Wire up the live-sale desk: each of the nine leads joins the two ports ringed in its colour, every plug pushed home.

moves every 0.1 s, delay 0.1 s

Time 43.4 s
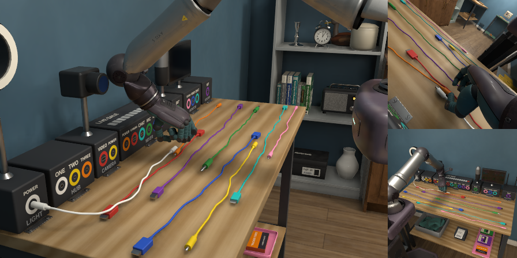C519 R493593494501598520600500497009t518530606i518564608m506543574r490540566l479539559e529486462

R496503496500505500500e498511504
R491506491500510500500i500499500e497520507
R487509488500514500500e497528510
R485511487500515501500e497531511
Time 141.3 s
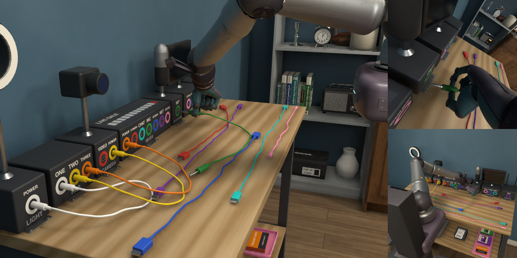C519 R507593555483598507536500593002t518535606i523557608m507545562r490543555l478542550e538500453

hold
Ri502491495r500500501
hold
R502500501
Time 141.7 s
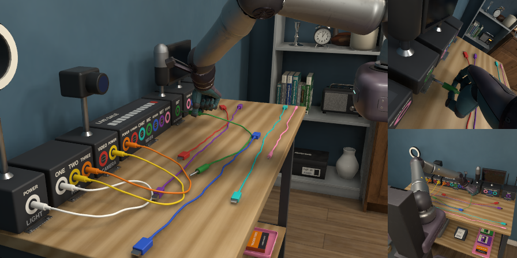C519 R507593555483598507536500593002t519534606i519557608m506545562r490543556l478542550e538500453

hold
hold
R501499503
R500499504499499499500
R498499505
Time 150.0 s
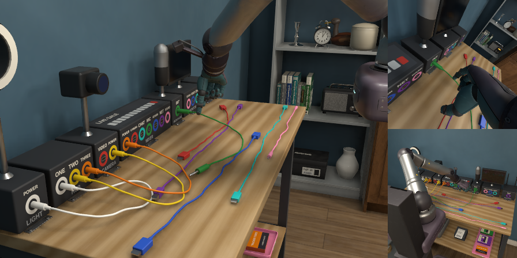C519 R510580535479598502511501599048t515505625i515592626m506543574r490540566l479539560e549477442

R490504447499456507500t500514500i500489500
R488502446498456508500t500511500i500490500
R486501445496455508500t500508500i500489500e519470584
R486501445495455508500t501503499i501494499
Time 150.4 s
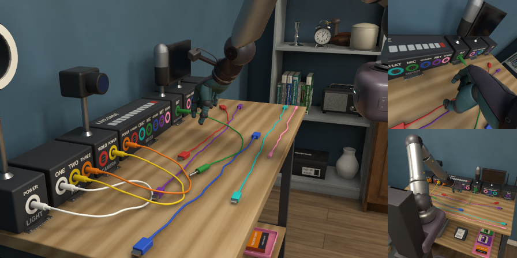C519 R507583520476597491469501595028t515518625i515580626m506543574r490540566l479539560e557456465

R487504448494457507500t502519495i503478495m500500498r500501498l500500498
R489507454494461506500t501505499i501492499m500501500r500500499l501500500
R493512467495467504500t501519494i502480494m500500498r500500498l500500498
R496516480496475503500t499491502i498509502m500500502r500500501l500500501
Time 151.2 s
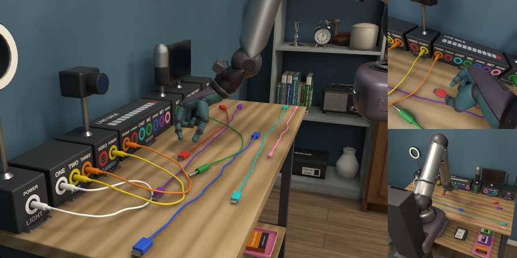C519 R501588494482592465411500545015t515526624i515568625m506543575r490540566l478539559e560457499

hold
hold
hold
R499505498t500504500i500497500m500500499
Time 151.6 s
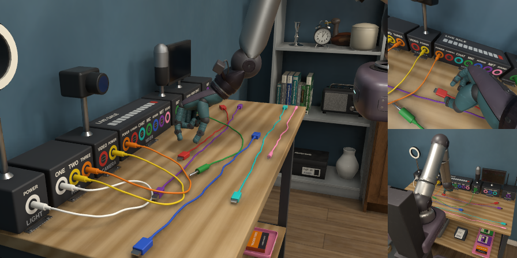C519 R501588493483592465410500544017t515524624i515569625m506543575r490540566l478539559e560458500

R497510495500501499500t501517496i502485496m500500497r500500498l500500498
R495515493t500507499i501494499m500500499r500500499l501500500
R495517492t501517495i502484495m500500498r500500498l501500498
R497516494t499491502i498508502m500500502r500500501l500500501
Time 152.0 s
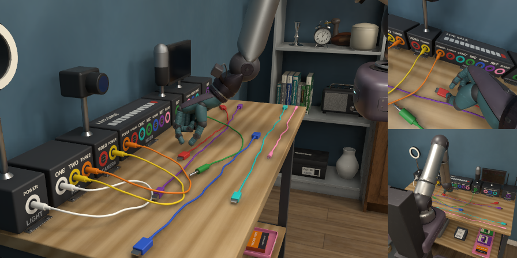C519 R500591492483592465410501544001t516535622i516560623m506543573r490540565l479539558e558460499

R499515497
R501512499
R502512499t498490502i500504501r500500501
R500506500t499497501
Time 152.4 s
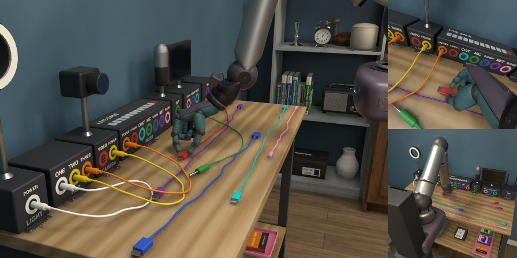C519 R499596491483592465411501545011t516529624i515566625m506543574r490540566l478539559e554464498

hold
hold
hold
R501501499t499505500i499497500
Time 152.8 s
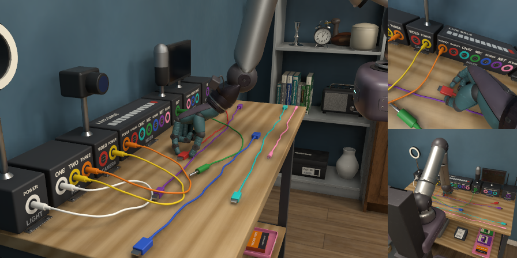C519 R499597491483592465411501545014t516526624i516567625m506543575r490540566l478539559e553465498

hold
R501500499t499506500i500496500
R502500500t499506500i500495500
Rt499506499
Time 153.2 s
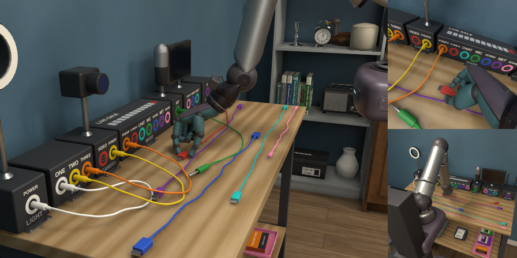C519 R499597491484592465411501545010t516529625i515564625m506543574r490540566l478539559e553465498

R501500500t499507499
Rt500511497i501491497m500500499r500500499l501500499
R501499500t501520493i503482493m500500497r500500497l501500497
R501497500t502528489i505474489
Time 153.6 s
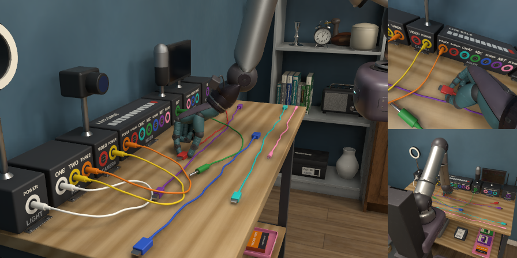C519 R499597490483592465411501545007t516531625i515562626m506543574r490540566l479539559e553465498

R501495501t502524491i504478491m500500497r500500497l501500497
R501491501t501515495i502485495m500500497r500500497l501500498
R501488500t501512496i502489496m500500497r500500497l500500498
R500481498m500500497r500500497l500500498
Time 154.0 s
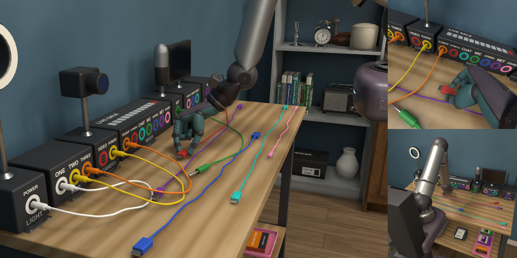C519 R499595491483592465411501545006t515532624i515561625m506544570r490540562l479539555e554464498

R498476494m500500497r500500497l500500498
R490473482m500500497l500501498
R481473467
R473477453t501512497m500500497r500501498l500501498
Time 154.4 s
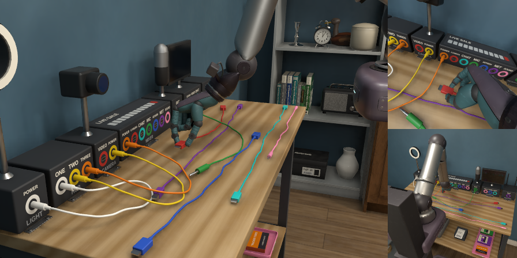C519 R497588487483592465411501545006t515532624i516562625m507544566r490540558l479540553e558458495

R470481445
R471486440500503500500
R473490439501506500500m500501498r499501499l500501499
R475494437501511500500
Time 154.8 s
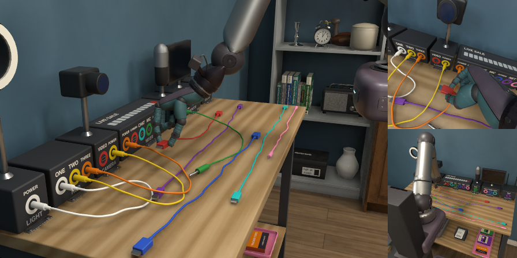C519 R487582469483592465411501546006t515532625i516562625m507544564r491541557l478541551e558455480

R477496437500515500500t502512496r499502499l500501500
R478498437500517501500t502515495i502486495
R479498438500517501500t502518494i503482494
R478498437500517501500t502521493i503480493
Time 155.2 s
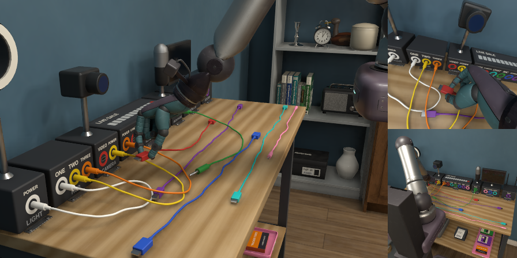C519 R478581449478592469420501560006t516532624i515562625m507545562r490542556l478542551e559459448

R476497435500517501500t502523491i504477491
R474496438500516502500t503526490i505475489
R474496446500514502500
R482499470501515501500
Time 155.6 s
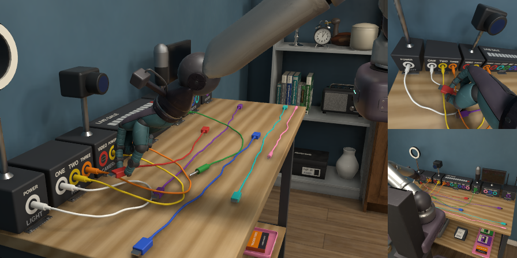C519 R470581429472592473433501574006t516533624i515561625m507545562r490543556l478542551e574481409

R492502497501518501500
R501504521500526501500
R506505535500534501500t502521492i504479492
R508506544500540500500t501513496i502487496
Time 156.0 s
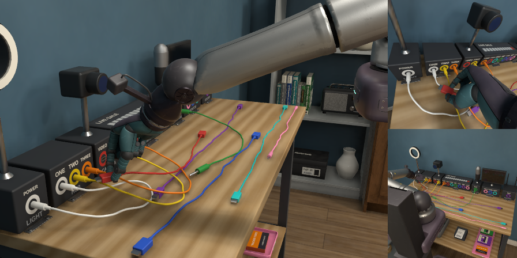C519 R466582428466592481453501588006t516532624i515561625m507545562r490543556l478542551e580501398

R509507547500543500500t501512496i502488496
R506508548500544500500t501515495i502485495
R503509548500544500500t502518494i503482493
R499509542500539500500t502521493i503480492
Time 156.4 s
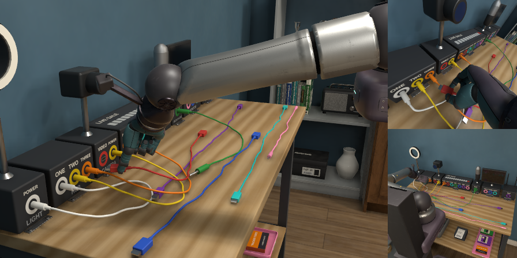C519 R468585444461592499499501600006t516532624i515562625m507545562r490543556l478542551e577515399

R495508535500533500500t502523492i504477491
R492506527501522500500t502524491
R491505522t502516495i503484495
R493504515500504500500t501511497i502488497
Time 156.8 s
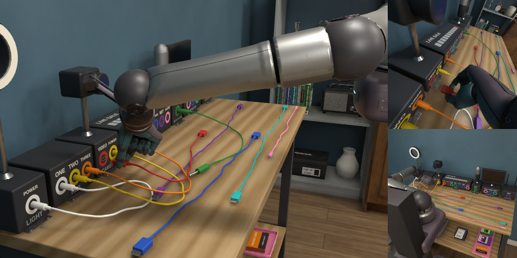C519 R466588456463592513534500594006t516532624i515561625m507545562r490543556l478542551e564521408

R496502509i502488496
hold
hold
hold
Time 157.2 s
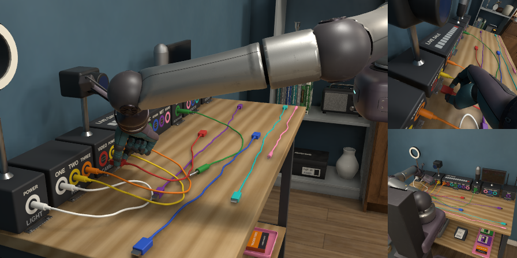C519 R464589458464592514536500593007t516532625i515561625m507545562r490543556l478542551e561522411

R499498500501502500500
R498497501502503500500
R496497502502503500500
R496498502501502500500
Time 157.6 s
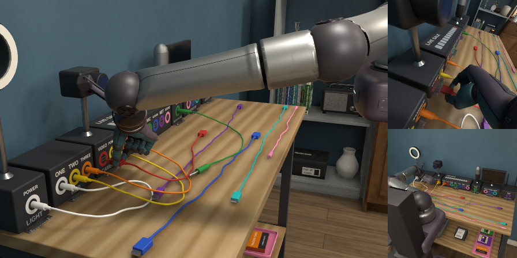C519 R464589459464592516538499593007t516531625i515561625m507545562r490543556l478542551e560522412

R495498502
R496499502
R496499502
R497499502
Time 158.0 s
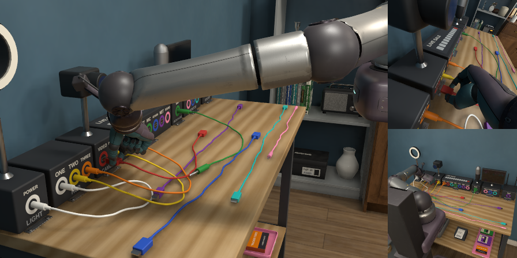C519 R462588459464592517539498592007t516531625i515561625m507545562r490543556l478542551e558523415

R497499502
R497499502
R496499502500500501500
R496499502t502515495i503486495
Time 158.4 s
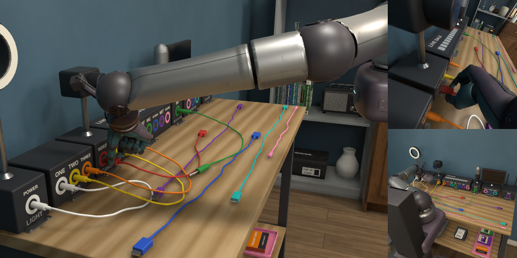C519 R461588459465592517539498592007t515532624i515562625m507545562r490543556l478542551e557523416

Rt503518494i503483494
Rt503520493i503480492
R498499501t504521492i504477491
Rt505524491i505475489
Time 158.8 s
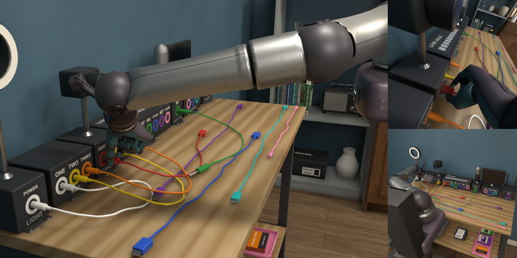C519 R460588460464592517540499592006t514533624i515562625m507545562r490543556l478542551e556523417

Rt505525491i505474489
hold
Rt505528488i506470486
R496499502501500500500t506531486i507468484
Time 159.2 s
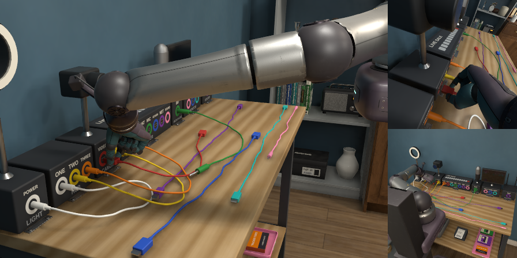C519 R460588460464592517540499592005t515533624i515562625m507545562r490543556l478542551e556523417

R494499502502500500500t506532485i507467483
R493500502503500499500
R491500502t507531486i507467484
R490500503503499500500
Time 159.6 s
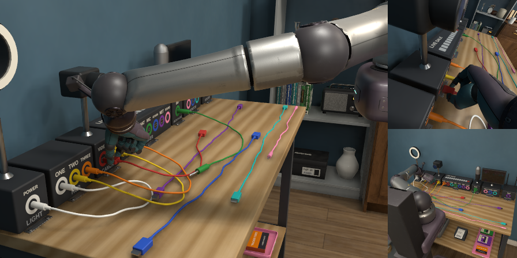C519 R459588460465592519540496591004t513534624i515562625m507545562r490543556l478542551e555524418

R490500503503499500500
R489501503t507532485
R489501503
R489501503497499502500
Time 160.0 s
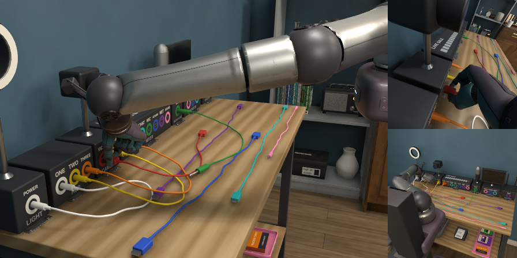C519 R458588460467592522540493591004t509536623i515564626m507545562r490543556l478542551e553525421

R491500503493499504500
R495500503t511529487
R499500501497498502500
R499500501500498501500
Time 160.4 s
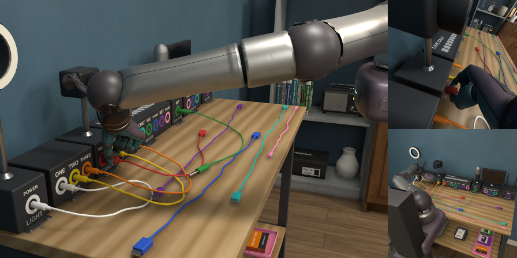C519 R457588461465592517541499591002t506537622i515564626m507545562r490543556l478542551e552524421

hold
R498500500
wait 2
R500500500t506515495i503481494
R502499500t499500500i500499500
